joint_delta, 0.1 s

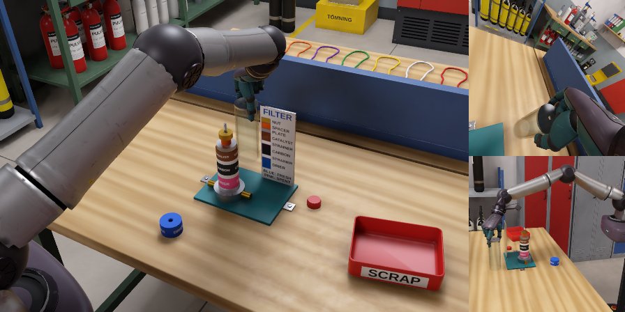R joints 1 67 22 44 14 49 -64, 747 183 144, 0 0 -100, 49 87 0, 38, tips 14 10 124, 15 81 125, 6 45 63, -10 43 56, -22 41 51. Torso joints 711. Base. Camera -23 -532 762, 58 57 -59, 68 -73 -5

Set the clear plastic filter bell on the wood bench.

R499485498498499513512508t500493500i500507500m500500502r500500501l501499501
